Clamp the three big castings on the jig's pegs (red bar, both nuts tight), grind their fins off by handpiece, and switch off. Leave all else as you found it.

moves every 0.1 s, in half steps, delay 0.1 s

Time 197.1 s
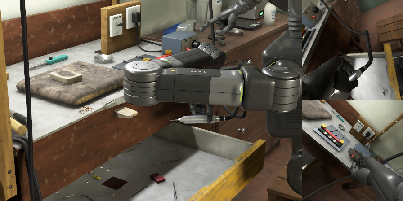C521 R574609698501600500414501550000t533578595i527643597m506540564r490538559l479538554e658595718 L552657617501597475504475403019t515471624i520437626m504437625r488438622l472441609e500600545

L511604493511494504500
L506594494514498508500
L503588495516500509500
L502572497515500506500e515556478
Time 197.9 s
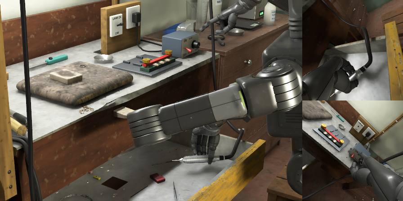C521 R574609698501600500414501550000t533578595i527643597m506540564r490538559l479538554e658595718 L554689617496599490509491401019t515471624i520437626m504437625r488438622l472441609e505627539

L500534496509500500500
L501520498506500501500
L501506498
hold
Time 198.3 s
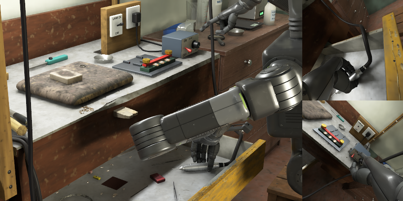C521 R574609698501600500414501550000t533578595i527643597m506540564r490538559l479538554e658595718 L554695616496600495508496400019t515471624i521437626m504437625r488438622l472441609e507632534

hold
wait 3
L498498499
hold
L498498499
